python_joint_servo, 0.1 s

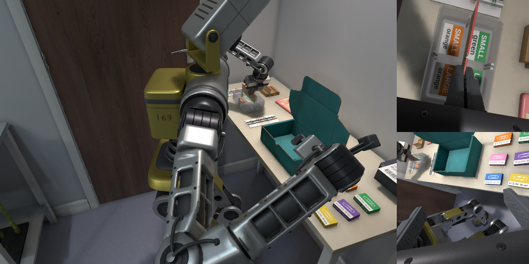R joints -11 76 32 126 -51 78 -4, 317 -234 286, 14 78 -61, 69 -52 -51, 110. L joints 60 101 -84 125 -118 91 144, 224 512 79, -20 46 -87, 92 40 0, 1. Torso joints 382. Base. Camera 116 -741 720, -11 81 -58, 99 10 -4
right.servo_j([-0.189, 1.326, 0.562, 2.202, -0.898, 1.355, -0.074])
right.gripper.move(0.110)
left.servo_j([1.041, 1.757, -1.470, 2.184, -2.067, 1.588, 2.508])
left.gripper.move(0.001)
torso.move(0.382)
base.move(0.000, 0.000, 0.000)

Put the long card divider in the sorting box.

left.servo_j([1.014, 1.734, -1.498, 2.164, -2.095, 1.548, 2.534])
left.gripper.move(0.000)
